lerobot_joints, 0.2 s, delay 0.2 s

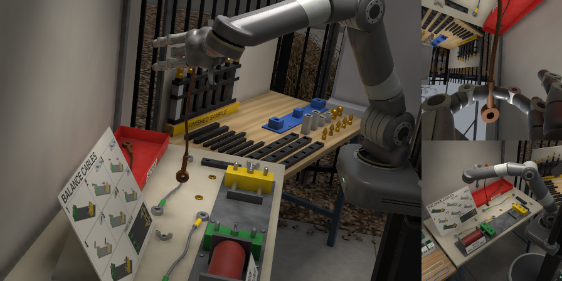R joints -32 26 5 80 -106 123 -21, 624 107 1311, 30 -86 -42, 94 33 -1, 5, tips 0 -17 158, 30 95 176, 0 11 160, -30 95 176. Torso joints 776. Camera 548 1756 1751, 0 -93 -38, -99 -5 13
{"j1.pos": -32.2, "j2.pos": 25.6, "j3.pos": 4.8, "j4.pos": 79.9, "j5.pos": -105.7, "j6.pos": 122.8, "j7.pos": -21.5, "grip.pos": 3, "thumb_x.pos": 0.0, "thumb_y.pos": -16.9, "thumb_z.pos": 157.7, "index_x.pos": 30.3, "index_y.pos": 94.8, "index_z.pos": 176.1, "middle_x.pos": 0.0, "middle_y.pos": 11.2, "middle_z.pos": 159.9, "ring_x.pos": -30.3, "ring_y.pos": 95.5, "ring_z.pos": 176.2, "t1.pos": 775.8}

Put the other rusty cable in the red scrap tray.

{"j1.pos": -21.2, "j2.pos": 31.8, "j3.pos": 9.9, "j4.pos": 70.3, "j5.pos": -102.9, "j6.pos": 103.3, "j7.pos": -21.7, "grip.pos": 0, "thumb_x.pos": 0.0, "thumb_y.pos": -4.5, "thumb_z.pos": 150.3, "index_x.pos": 30.3, "index_y.pos": 94.6, "index_z.pos": 176.2, "middle_x.pos": 0.0, "middle_y.pos": -8.6, "middle_z.pos": 146.8, "ring_x.pos": -30.3, "ring_y.pos": 95.4, "ring_z.pos": 176.3, "t1.pos": 776.0}
